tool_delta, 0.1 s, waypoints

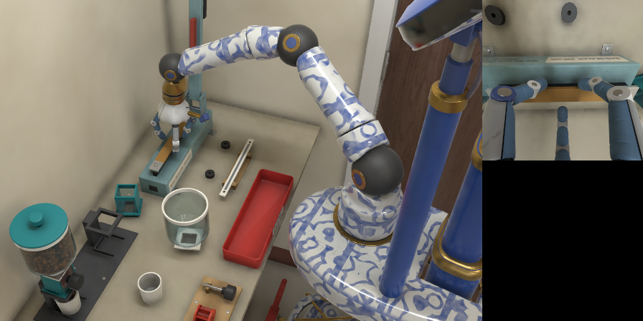R -198 1142 1229, -8 100 2, -78 -5 -63, 54, tips 0 -35 147, 30 18 147, -30 17 146. Base. Camera 2022, -1 71 71, 100 1 0

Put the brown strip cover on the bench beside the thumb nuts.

R499501504500500502501t500500500i501500500m500500500 B500500500
